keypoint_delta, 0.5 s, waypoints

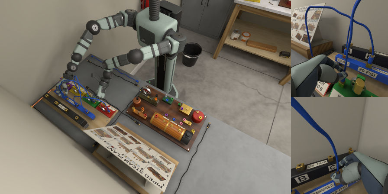R -598 868 554, 13 65 -75, -98 0 -17, 10, tips 12 23 104, 13 55 106, 6 37 62, -8 34 56. L -405 910 539, -76 60 -25, -31 0 95, 0, tips 16 -33 105, 13 -47 106, 6 -38 53, -9 -36 47. Base. Camera 994, -4 86 52, 100 5 0

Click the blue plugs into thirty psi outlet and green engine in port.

R500499501505500501496500500t500500500i500500500m500500499r500500500 L498506500503504504503505503t499481492i504520491m500500500r500500500 B500500500
